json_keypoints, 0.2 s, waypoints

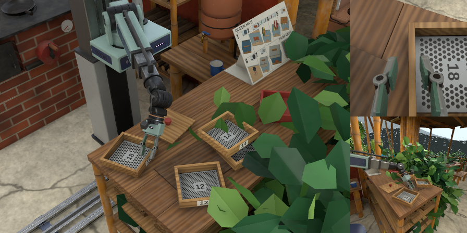R 612 -362 889, 22 -60 -77, -93 -36 2, 34. Base. Camera 1552 -1043 2082, -56 50 -66, 69 72 -4
{"arm": {"points": [585.4, -289.6, 980.9, 637.0, -352.4, 888.6, 587.0, -371.8, 889.4]}, "base": [0.0, 0.0, 0.000]}

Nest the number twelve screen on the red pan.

{"arm": {"points": [668.1, -273.4, 1024.4, 724.6, -317.2, 924.3, 678.8, -345.2, 925.1]}, "base": [0.0, -0.4, 0.000]}
